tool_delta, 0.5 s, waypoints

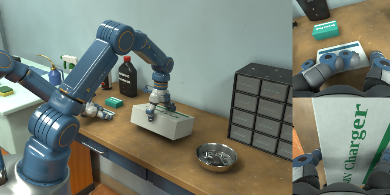R 46 580 1129, -8 99 -9, 66 11 74, 113, tips 0 -46 117, 15 89 104, -16 89 104. L -232 652 1305, 63 48 61, 65 9 -75, 78, tips 0 73 114, 15 19 89, -15 -74 115. Camera 1606, 0 41 91, 100 1 0

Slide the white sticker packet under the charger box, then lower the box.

R499502511507500500485t500513499i500495504m500495503 L497616475500499500494t500493502i500500500m500500500
